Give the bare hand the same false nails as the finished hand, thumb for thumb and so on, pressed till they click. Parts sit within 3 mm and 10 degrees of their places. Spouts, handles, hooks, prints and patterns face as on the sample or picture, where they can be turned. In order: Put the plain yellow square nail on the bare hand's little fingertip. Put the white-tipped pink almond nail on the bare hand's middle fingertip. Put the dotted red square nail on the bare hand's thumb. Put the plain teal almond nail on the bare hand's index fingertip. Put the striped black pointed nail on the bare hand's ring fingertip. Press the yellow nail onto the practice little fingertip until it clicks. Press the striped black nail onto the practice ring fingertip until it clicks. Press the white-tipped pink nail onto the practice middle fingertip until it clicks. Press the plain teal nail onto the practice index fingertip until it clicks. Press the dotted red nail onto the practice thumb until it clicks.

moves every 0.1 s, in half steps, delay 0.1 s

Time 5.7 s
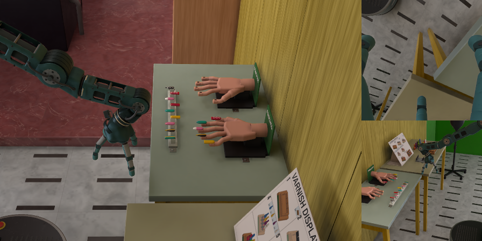C539 R458761527500600500600500502148t500416653i573542653m427542653e414679531

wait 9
R501500498
R505504491501494496500t500506500i495497500m505497500
R507508481503486490500t500512500i490494500m510494500
R509510467502476486500t500511500i490494500m510494500
R510508457501468482500t500509500i491495500m509495500
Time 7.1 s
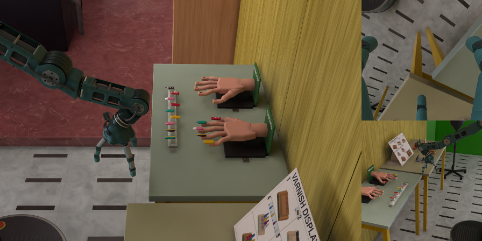C539 R459762525504600501600496508134t500425653i565538653m435538653e411683530

R504504449500462479500t500506500i491495500m509495500
R494500446497460481500t500505500i491495500m509495500
R484494448494460484500t500505500i491495500m509495500
R477490450494462486500t500507500i491495500m509495500
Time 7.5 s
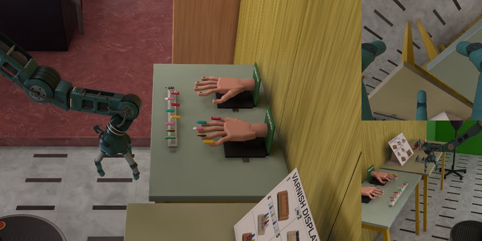C539 R460763514517598504592483535112t500433653i555532653m445532653e400695527

R466484451491464489500t500508500i491495500m509495500
R456478450488466492500t500508500i490494500m510494500
R446474449485466496500t500508499i490494499m510494499
R437470451484468498500t500508500i490494495m510494495
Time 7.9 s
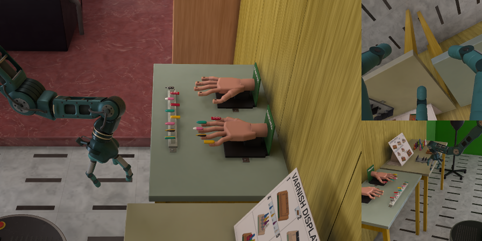C539 R452759504523597502579480558089t500442653i544525653m456525653e386704527

R428464455484470500500t500508500i490494490m510494490
R418460458482472503500t500509500i489494485m511494485
R411458461479474507500t500512494i490494489m510494489
R408456466481476509500t500512489i491495493m509495493
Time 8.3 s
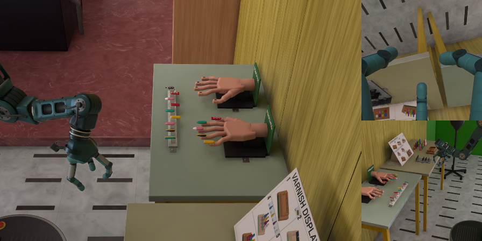C539 R439753495523597497566487574064t500451653i531518643m469518643e375710527

R405454469483480510500t500511487i491495498m509495498
R404452473483484510500t500511489i495497499m505497499
R402454479482486512500t500509494i496498500m504498500
R409456485484488512500t500507497
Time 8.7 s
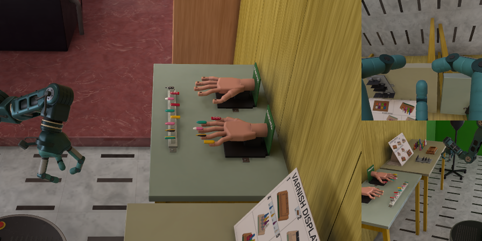C539 R416742488518597486554502584037t500469638i521512637m479512637e358715531

R428466490489492511500t500505499
R452476493493496509500t500505500
R478490498496498505500t500495502i497498499m503498499
R494498498t500503500i499500500m501500500
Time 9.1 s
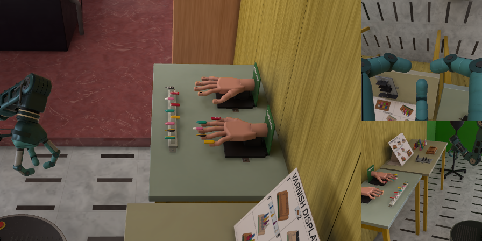C539 R402735486512597480549512587030t500476636i519511637m481511637e351716533

hold
Rt500505499i501501500m499501500
B500500501
B500500507
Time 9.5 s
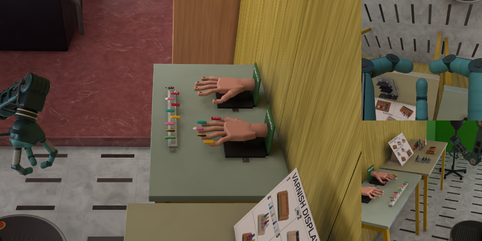C539 R402735485512597479548513587028t500477636i519511636m481511636e351716533

B500500519
B500500534
R501500502 B500500548
B500500559
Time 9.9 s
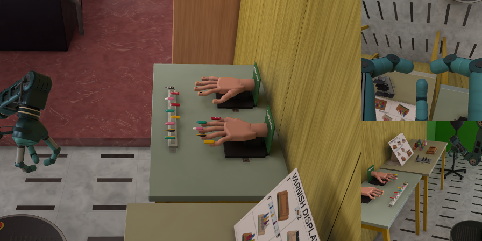C539 R405735491513597480543513590028t500478636i519511636m481511636e351716535

B500500568
B500500575
B500500578
R499500502 B500500579
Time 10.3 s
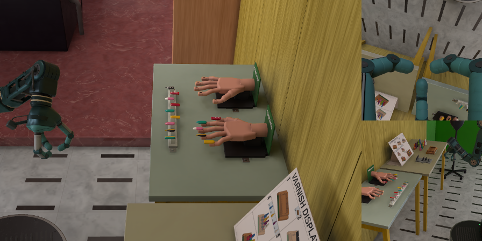C539 R413735508517597483524513596028t500478636i519511636m481511636e351716541

B500500577
B500500573
B500500566
B500500557
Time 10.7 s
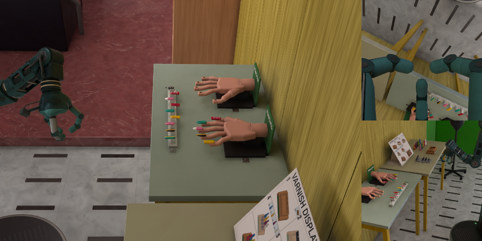C539 R416735528520597487503513599028t500478636i519511636m481511636e349716547

B500500545
R500500497 B500500531
B500500516
B502500505
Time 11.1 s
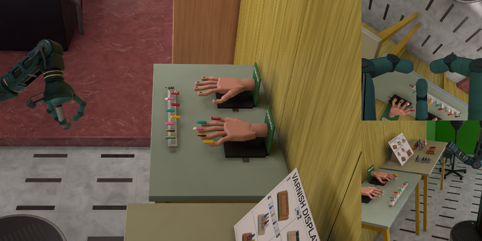C539 R417735539522597489491513599028t500478636i519511636m481511636e348716549

R502498499 B509500500
B518500499
B529500499
B538500500
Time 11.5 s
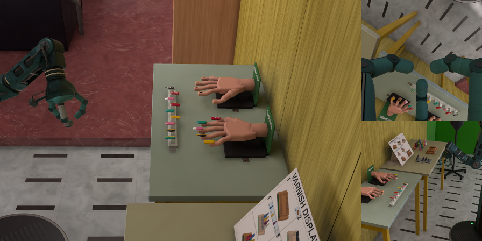C539 R420735541522597490491512599028t500478636i519511636m481511636e353716553

R507504505 B547500500
B554500500
B560500500
B565500500
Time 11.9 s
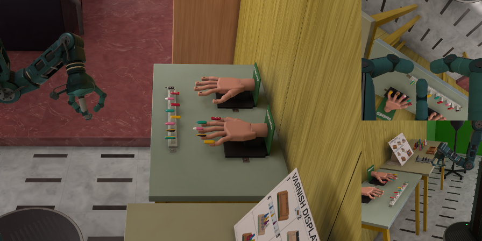C539 R437735554522597490491513599028t500478636i519511636m481511636e371716566

B569500500
B572500500
B573500500
B573500500
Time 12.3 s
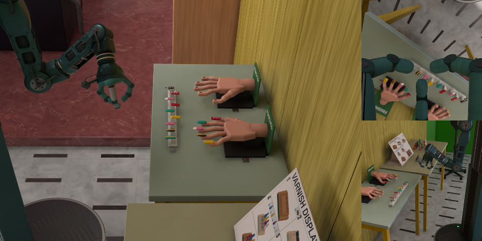C539 R460735570522597490491513599028t500478636i519511636m481511636e394716583

B571500500
B567500500
B562500500
B556500501
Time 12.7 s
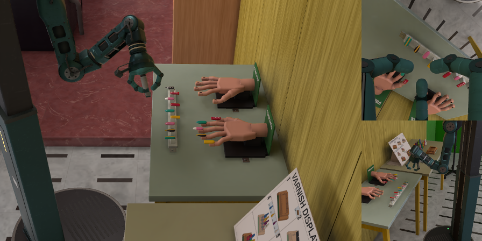C539 R484735587521597489491513599028t500478636i519511636m481511636e417716599

B549500501
B541500500
B533500500
B523500500
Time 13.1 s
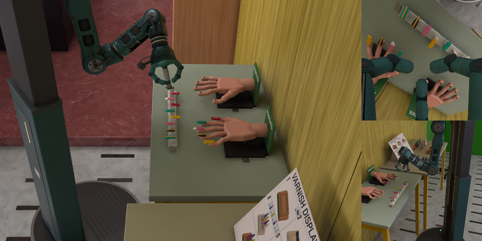C539 R500736599521597489491513599028t500478636i519511636m481511636e432716610

B513500500
hold
hold
hold
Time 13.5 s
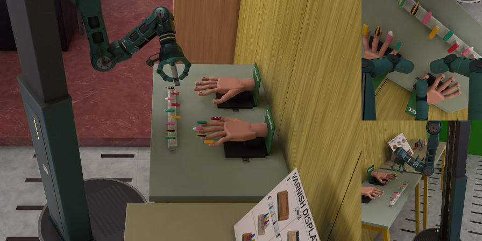C539 R504735602521597489491513599028t500478636i519511636m481511636e435716612

hold
R501500502
hold
hold
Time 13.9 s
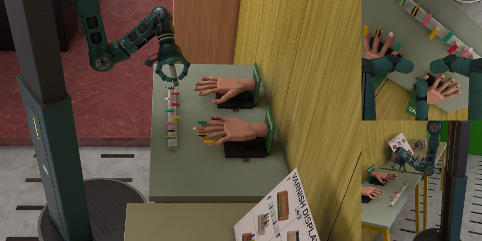C539 R503735602522597490491513599028t500478636i519511636m481511636e434716612

hold
R498534501501502507500
R498568504503504513500
R499582506503504516500
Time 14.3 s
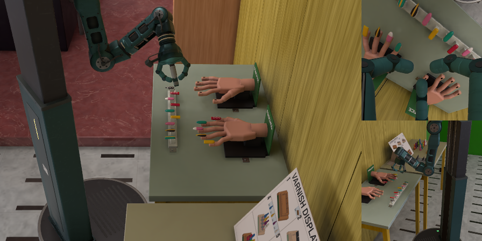C539 R503740602518598490491512599028t500478636i519511636m481511636e434716611

R499578506503504516500
R500572503501504514500
R500568503501504514500
R501562502502504512500
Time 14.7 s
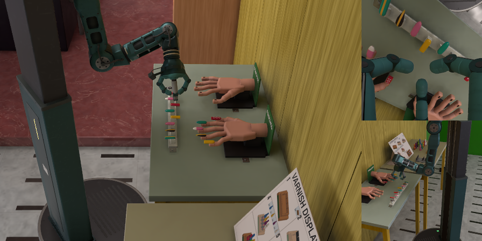C539 R503756603507599491493510599028t500478636i519511636m481511636e435716612

R500558500502504512500
R500552500503504510500
R501546502502502509500
R500534500501502507500
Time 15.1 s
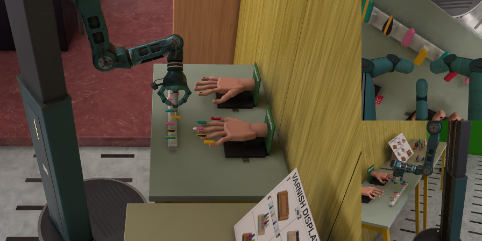C539 R502768603498600493495507600028t500478636i519511636m481511636e438715612

R500526500
R500514500500502503500
hold
R500498500500500500500
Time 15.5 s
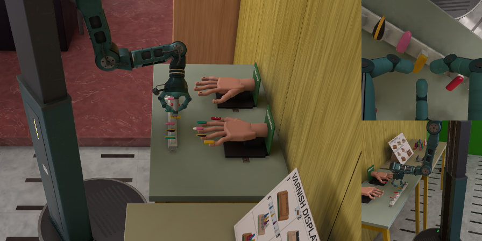C539 R502772603495600493496507600028t500478636i519511636m481511636e440715612

hold
R500500500
R501504502
R504520502
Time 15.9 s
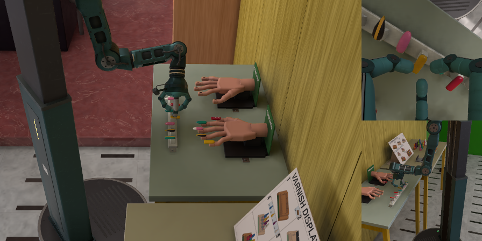C539 R502772603495600493496507600028t500478636i519511636m481511636e440715612

R505534503
R505534503
R503522503
R500512500
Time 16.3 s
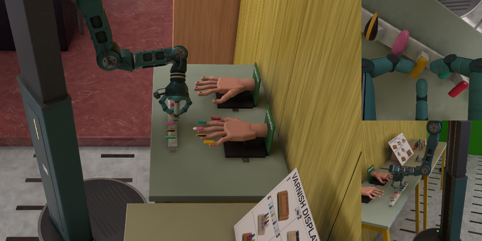C539 R503778604495600493496507600028t500478636i519511636m481511636e441715613

R500506500
R500504500
hold
R500500500
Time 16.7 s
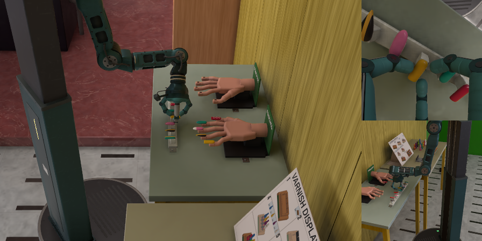C539 R503780604495600493496507600028t500478636i519511636m481511636e441715613

hold
hold
hold
R499498498
hold
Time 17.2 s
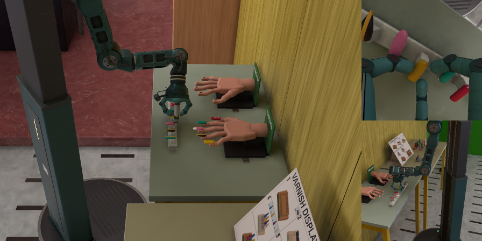C539 R503779604495600493496507600028t500478636i519511636m481511636e441715613

hold
Rt500501500i499500500m501500500
Rt500506500i494497500m506497500
Rt500511500i491495500m509495500
Rt500502499i497498499m503498499
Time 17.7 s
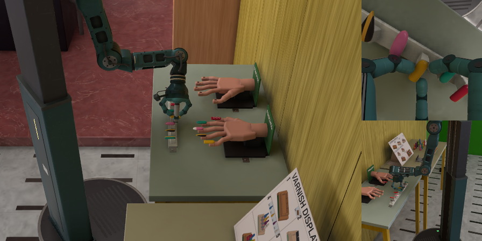C539 R503779603495600493496507600020t500482637i516509637m484509637e441715612

Rt500501498i497499497m503498497
Rt500501497m502499496
R500500500t500505497i495497497m505497497
R500494500t500505498
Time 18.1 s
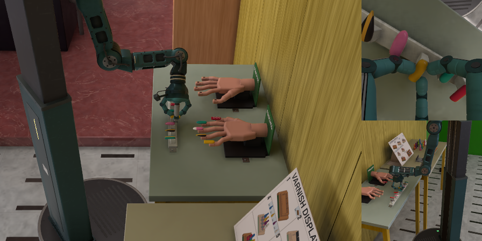C539 R503779603495600493496507600019t500481636i515508635m485508635e441715612

R500490500
R500484500
R500482500
R500482503500510500500
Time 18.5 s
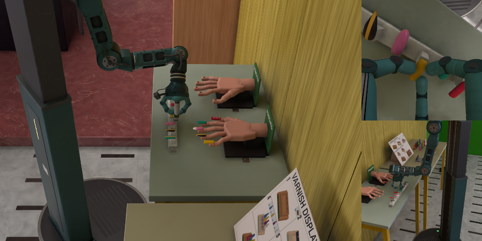C539 R503776604495600493496507600016t500482636i513508635m487508635e441715612

R501484504500524497500
R506480513503542485500
R510474525507556471500
R514474535514562457500
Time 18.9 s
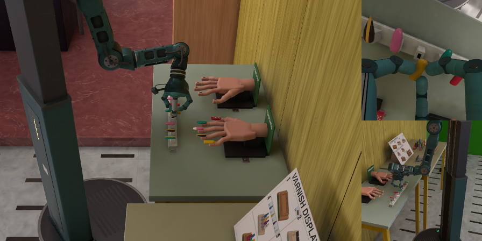C539 R505772606504600495523504597016t500482636i513508635m487508635e441715613

R515476540522560448500
R514482543529560450500
R516484544535562458500
R519488542540566467500
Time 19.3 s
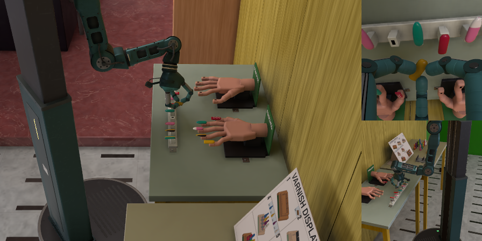C539 R509768615538593504558473576016t500482636i513508635m487508635e433716611

R520490540542568476500
R520492540544570484500
R519492542545572491500
R519492542544572500500
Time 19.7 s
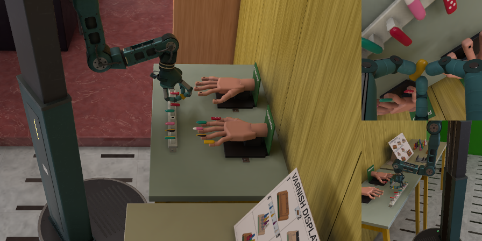C539 R513766624553585508580447528016t500482636i513508635m487508635e433716611

R522492542543572508500
R523492543540572517500
R525494546537570526500
R528496552532568536500
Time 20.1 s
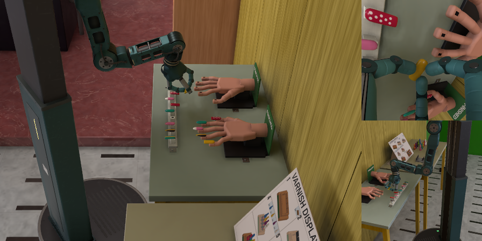C539 R517764633548588506585456470016t500482636i513508635m487508635e441715612

R532496554526566544500
R534496560515560553500
R537498563506552557500
R535498564502554550500
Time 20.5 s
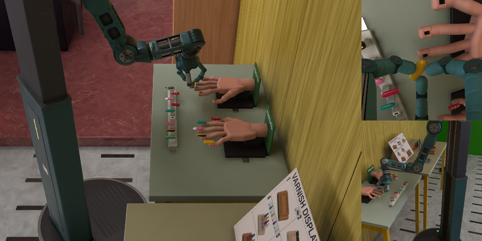C539 R523764645516599502572490432016t500482636i513508635m487508635e463708618

R532500564504566530500
R527504561504578515500
R521506553505582503500
R516506541504572499500
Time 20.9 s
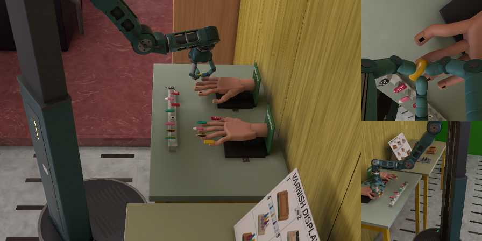C539 R530764658501600502530501405016t500482636i513508635m487508635e471703622

R512508527503552497500
R509506514503530497500
R504504505502512499500
R500502500500504497500
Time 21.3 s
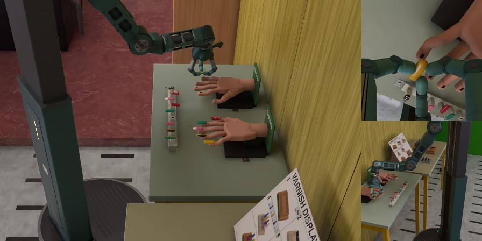C539 R531765662502600503504503400016t500482636i513508635m487508635e468704623

hold
R497500500
hold
R500504500
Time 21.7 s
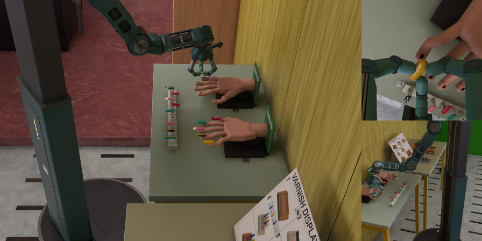C539 R531765662504600503504503400016t500482636i513508635m487508635e467705623

R500514500500502500500
R500520500
R500518500
R500510500500500500500
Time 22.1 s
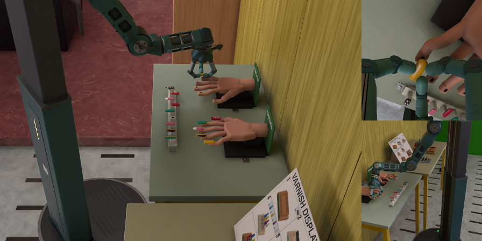C539 R531769662503600503503503400016t500482636i513508635m487508635e467705623

R500508500
R500508500
R500508500
R500508500
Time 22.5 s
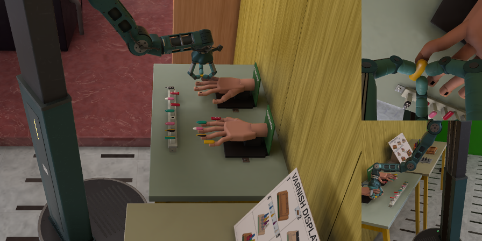C539 R531770662504600503503503400016t500482636i513508635m487508635e467705623

R499510498
R499508498
hold
hold
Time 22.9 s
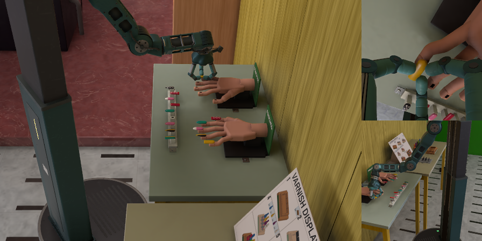C539 R532771662503600503503503400016t500481636i513507635m487507635e468704623

hold
Rt500502499i500500499m500500499
Rt500499499i504502500m496502500
Rt500497500i506504501m494504501
Rt500497501m493504502
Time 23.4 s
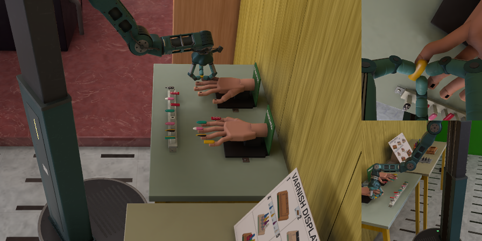C539 R531771662503600503503503400021t500480635i516509635m485509635e468704623

Rt500497501i504502501
Rm498501500
hold
hold
R500498500
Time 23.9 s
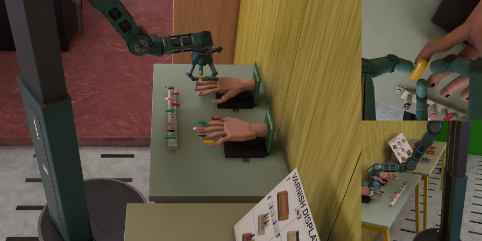C539 R531771662503600503503502400029t500477636i519511636m481511636e468705623

R500494500
R499486498
R497480497
R482480484501502502500
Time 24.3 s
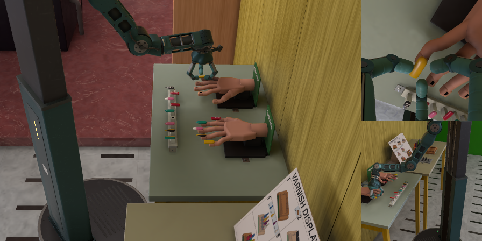C539 R531769662504600503503503400029t500477636i519511636m481511636e467705623

R466484468
R445492449503502500500
R435496440
R425504435503502500500
